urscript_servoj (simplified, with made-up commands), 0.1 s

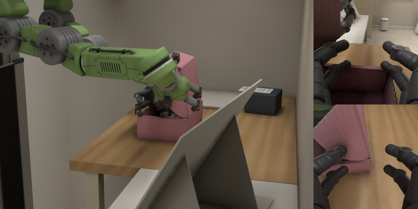R joints 18 17 55 20 104 -130 40, 595 -153 136, 6 84 -53, 100 -7 1, 56, tips 19 -35 146, 18 37 146, -18 38 146, -18 -38 146. L joints -9 -12 59 33 113 -91 17, 498 -114 99, 7 -99 -12, -100 -7 -1, 50, tips 18 33 146, 18 -33 146, -18 -32 146, -18 34 147. Torso joints 709. Base. Camera 867 -1421 464, -25 93 -25, 97 26 0
right: servoj([0.3223, 0.2930, 0.9636, 0.3519, 1.8158, -2.2638, 0.7040])
right: rq_move(141)
right: set_thumb([0.019, -0.035, 0.146])
right: set_index([0.018, 0.037, 0.146])
right: set_middle([-0.018, 0.038, 0.146])
right: set_ring([-0.018, -0.038, 0.146])
left: servoj([-0.1539, -0.2171, 1.0305, 0.5690, 1.9661, -1.5810, 0.2943])
left: rq_move(154)
left: set_thumb([0.018, 0.033, 0.146])
left: set_index([0.018, -0.033, 0.146])
left: set_middle([-0.018, -0.032, 0.146])
left: set_ring([-0.018, 0.034, 0.147])
set_torso([0.709])
set_base([0.000, 0.000, 0.0000])

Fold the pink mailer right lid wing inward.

right: servoj([0.2884, 0.2644, 0.9982, 0.3754, 1.8164, -2.2503, 0.7380])
right: rq_move(128)
right: set_thumb([0.019, -0.042, 0.147])
right: set_index([0.018, 0.038, 0.146])
left: servoj([-0.1554, -0.2134, 1.0225, 0.5623, 1.9585, -1.5800, 0.2903])
left: set_index([0.018, -0.033, 0.147])
left: set_middle([-0.018, -0.034, 0.147])
left: set_ring([-0.018, 0.031, 0.147])
set_torso([0.707])
set_base([0.000, 0.000, 0.0001])
